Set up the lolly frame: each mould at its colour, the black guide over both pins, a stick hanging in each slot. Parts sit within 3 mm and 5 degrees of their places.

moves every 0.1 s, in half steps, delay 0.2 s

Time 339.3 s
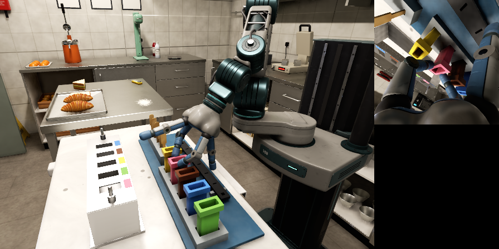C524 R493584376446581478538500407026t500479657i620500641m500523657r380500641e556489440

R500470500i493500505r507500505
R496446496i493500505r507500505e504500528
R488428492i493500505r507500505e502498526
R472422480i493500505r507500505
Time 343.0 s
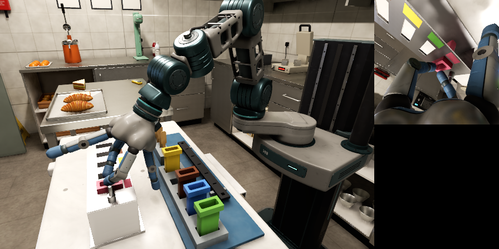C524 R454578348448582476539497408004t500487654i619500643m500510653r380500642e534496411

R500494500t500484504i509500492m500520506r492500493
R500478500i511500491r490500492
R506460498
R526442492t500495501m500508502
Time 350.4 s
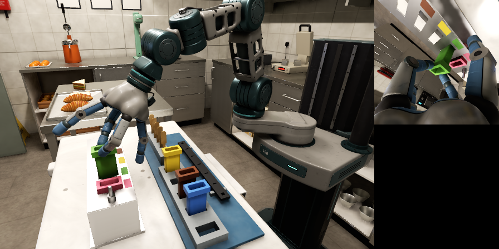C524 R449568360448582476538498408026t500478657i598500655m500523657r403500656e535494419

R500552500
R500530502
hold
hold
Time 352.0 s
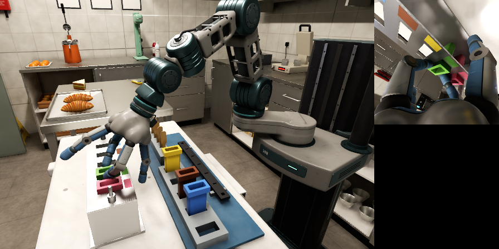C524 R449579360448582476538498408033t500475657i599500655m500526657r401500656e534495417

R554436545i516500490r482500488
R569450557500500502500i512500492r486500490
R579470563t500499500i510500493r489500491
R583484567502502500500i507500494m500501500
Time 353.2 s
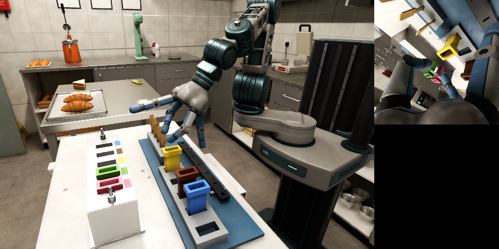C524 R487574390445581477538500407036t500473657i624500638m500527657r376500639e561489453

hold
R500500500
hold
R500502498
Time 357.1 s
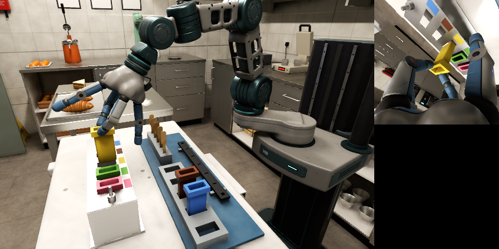C524 R445559372446581478538500407026t500478656i601500655m500522657r394500652e537493428

Ri500500499r503500501
Ri496500502r500500499
Rr502500501
R500502498498500498500r505500503
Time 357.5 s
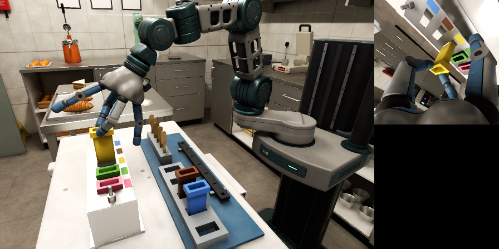C524 R445559372446581478538500407026t500478656i601500654m500522657r397500653e537493428

R498504498
R496504500498500498500
R498506500
R500512500
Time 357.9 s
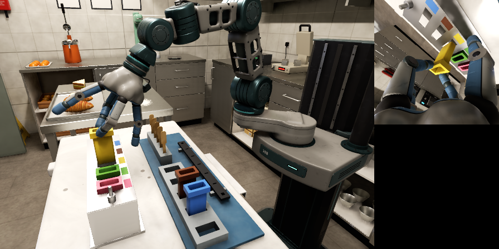C524 R444559372447582477538498407026t500478656i597500656m500522657r401500655e536494428

R502520500
R502534500
R500548500
R500562500
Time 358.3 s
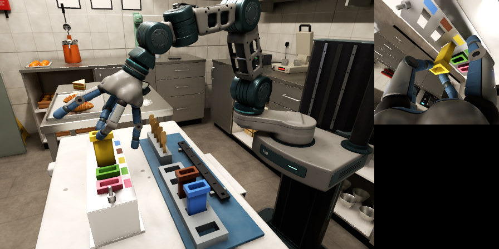C524 R444563372447582477538498407026t500478656i597500656m500522657r401500656e535494428

R500568500
R502562500
R502552502
R502530500
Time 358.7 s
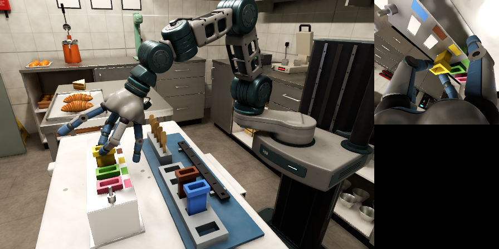C524 R444576372448582477538498407026t500478656i597500656m500522657r401500656e532496426

R500510500
hold
hold
Rt500506498m500490496
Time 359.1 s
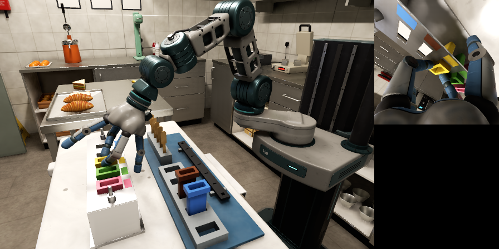C524 R444581372447582477538498407026t500478656i597500656m500522657r401500656e531497425

Rt500502499m500497499
Rt500499500m500501500
Rt500498500m500502500
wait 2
R500498500
R502482500
R508466498
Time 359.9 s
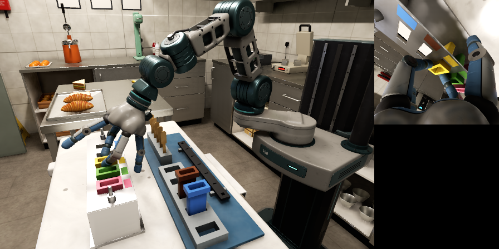C524 R444581372447582477538498407030t500475657i597500656m500525657r401500656e531497425

R538464492t500499500i510500495m500501500r490500495
R572474487i517500491m500502500r483500489
R592484485t500498501i517500490r483500489
R598490483502500500500i513500491
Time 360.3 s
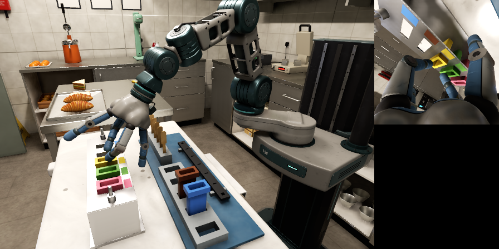C524 R452574370447582476538498407032t500475657i605500652m500525657r393500651e538493428

R600496483502500500500i508500494r494500495
R602500483502500502500i506500495r494500495
R602504483i506500495r495500495
R600506483i505500495r495500495
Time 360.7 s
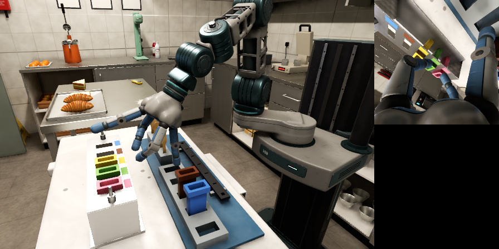C524 R476573367446581477538499408034t500473658i619500643m500526657r380500642e549490432

R596512483i504500496
R590516485502500500500
R566520489
R542520492
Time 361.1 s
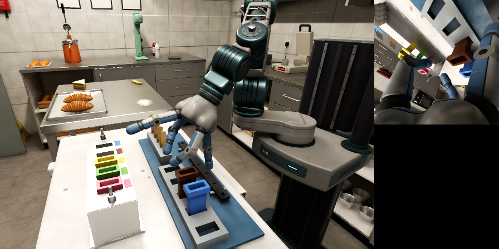C524 R493575364446581477538499408034t500473658i623500639m500527657r377500638e554489435

R518514496r499500500
hold
hold
R500500500
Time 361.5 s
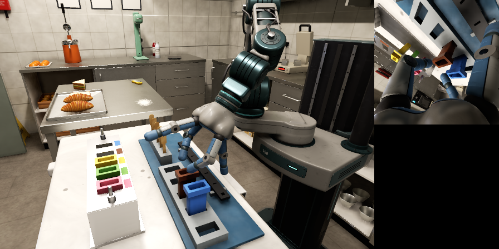C524 R499578363446581478538500407034t500473658i624500638m500527657r376500638e554489433

hold
R500508498
R498520498
R498530498
R500528500
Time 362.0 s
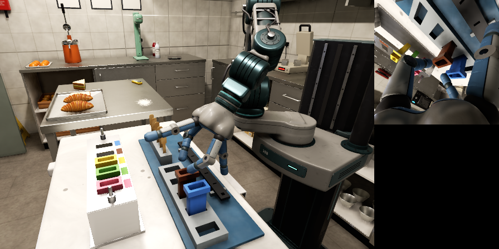C524 R498579362446581478538500407034t500473658i624500638m500527657r376500638e553489432

R500520500
hold
R500502500
hold
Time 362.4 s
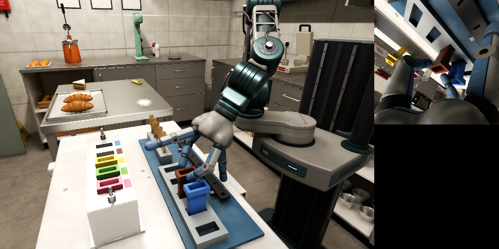C524 R498584362446581478538500407034t500473658i624500638m500527657r376500638e553489429

hold
Rt500505500m500496501
hold
Rt500505500m500496500
Rt500501499m500498499
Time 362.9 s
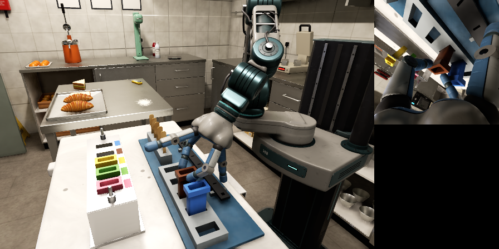C524 R498584362446581478538500407029t500476658i624500638m500525658r376500638e553489429

Rt500505497i499500501m500492496r501500501
Rt500508496i496500504m500486494r505500504
Rt500510496i493500506m500484493r507500506
Ri493500506r507500506
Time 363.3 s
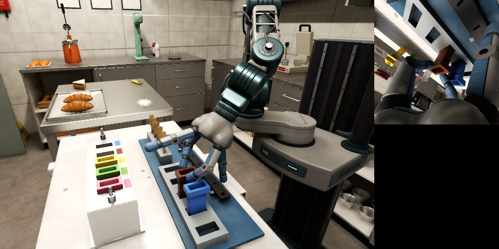C524 R498584362446581478538500408026t500478657i622500640m500523657r379500640e553489429

R500488500i493500506r507500505
R500468500i493500505r507500505
R488450506i494500504r507500505
R464438514i495500504r507500505
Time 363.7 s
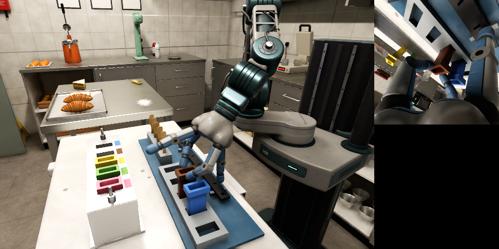C524 R498580362446581477538500408026t500478657i613500648m500523657r387500647e553489431

R438436523i493500504r507500505
R418438529r507500504
R410442533
R406446535i495500503m500485493
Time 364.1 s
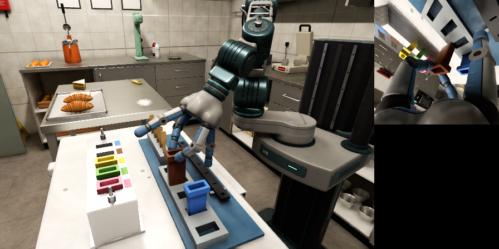C524 R487568366446581478538500408026t500478657i606500652m500523657r394500652e554488438

R404448535i494500503r504500502
R402452535
R400458537r504500502e464508494
R398466539500502500500i497500501r503500501
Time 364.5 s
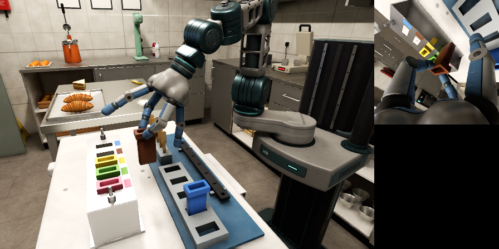C524 R467558374446581478538500408026t500478657i600500655m500523657r399500654e551489437

R400480539
R402500535
R422520527
R456534518
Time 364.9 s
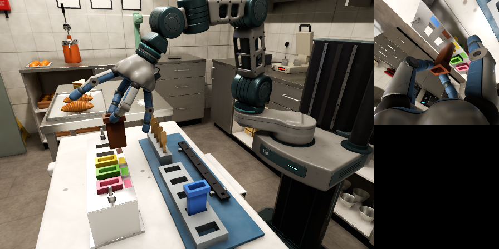C524 R446553381447582478538500407026t500478657i597500656m500523657r402500655e540492434

R486532506
R498516500
hold
hold
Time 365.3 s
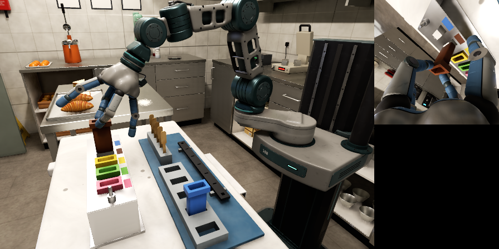C524 R440559384446581478537500407026t500478657i597500656m500523657r402500655e536493434

hold
R500502500498498498500
R498504500498498496500
R498506502
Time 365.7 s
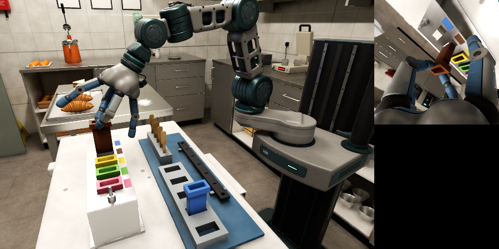C524 R440559384447582477538499408026t500478657i597500656m500523657r402500655e536493434

R500506498
R500510500
R500518500
R500534500
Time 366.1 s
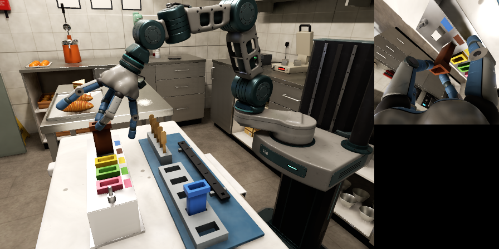C524 R439561384448582477538498408026t500478657i597500656m500523657r402500655e535494434

R500550500
R502564500
R502568500
R502562500
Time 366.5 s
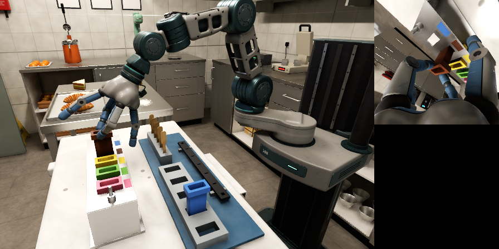C524 R440572384448582477538498408026t500478657i597500656m500523657r402500655e533495433

R500550500
R500530500
hold
hold
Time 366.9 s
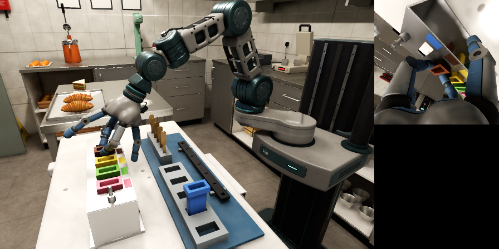C524 R439581384448582477538498408026t500478657i597500656m500523657r402500655e530497431

Rt500507497m500489495r501500500
Rt500502499m500496498r501500500
Rt500499500m500501500r499500500
Rt500497500m500503500r499500500
Rt500497500
hold
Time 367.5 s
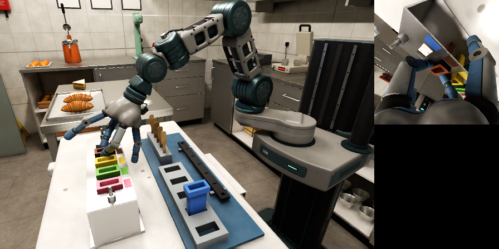C524 R440581384448582477538498408030t500476657i597500656m500525657r402500655e530497431

R502498500m500502500
R504480498
R512464494
R540464476i510500495r490500495
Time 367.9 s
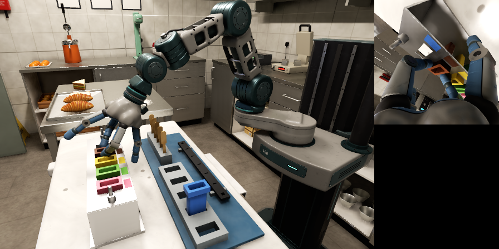C524 R440579384448582477538498408033t500474657i597500656m500527657r402500655e531496432

R574476459t500499500i518500490r485500491
R595486447i518500489r483500489
R599492447i515500489r486500490
R597496447i511500491r489500492
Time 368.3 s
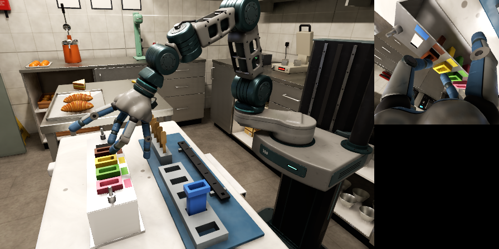C524 R453574376448582477538498408034t500473657i612500648m500527657r389500648e540492432

R597498445502500500500i508500494r492500494
R599500445502500502500i505500496r495500496
R599502447
R599504447
